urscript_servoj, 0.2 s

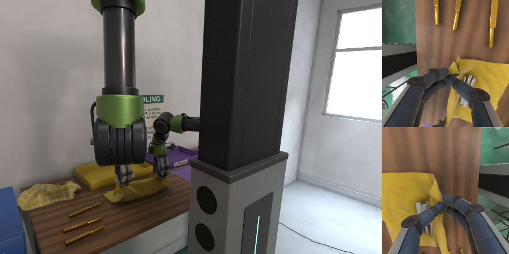R joints -34 -16 105 -15 -68 -143, 325 -65 933, -24 0 -97, -97 0 24, 0, tips 0 -7 146, 12 3 147, -12 4 148. L joints -26 -19 111 -12 -69 -151, 323 109 954, -25 0 -97, 97 1 -25, 0, tips 0 8 146, 12 -3 148, -12 -3 147. Torso joints 839. Base. Camera -428 457 1344, 73 -66 -21, -66 -75 4
servoj([-0.5938, -0.2739, 1.8307, -0.2665, -1.1805, -2.4918]) # right
rq_move(255) # right
set_thumb([0.000, -0.007, 0.146]) # right
set_index([0.012, 0.003, 0.147]) # right
set_middle([-0.012, 0.004, 0.148]) # right
servoj([-0.4596, -0.3384, 1.9405, -0.2143, -1.2026, -2.6386]) # left
rq_move(255) # left
set_thumb([0.000, 0.008, 0.146]) # left
set_index([0.012, -0.003, 0.148]) # left
set_middle([-0.012, -0.003, 0.147]) # left
set_torso([0.839])
set_base([0.000, 0.000, 0.0000])

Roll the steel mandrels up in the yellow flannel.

servoj([-0.5919, -0.2741, 1.8587, -0.2629, -1.2076, -2.5013]) # right
set_thumb([0.000, 0.019, 0.131]) # right
set_index([0.012, -0.018, 0.136]) # right
set_middle([-0.012, -0.018, 0.136]) # right
servoj([-0.4577, -0.3366, 1.9611, -0.2116, -1.2254, -2.6457]) # left
set_thumb([0.000, -0.018, 0.130]) # left
set_index([0.012, 0.019, 0.135]) # left
set_middle([-0.012, 0.017, 0.136]) # left
set_base([0.000, 0.000, -0.0001])
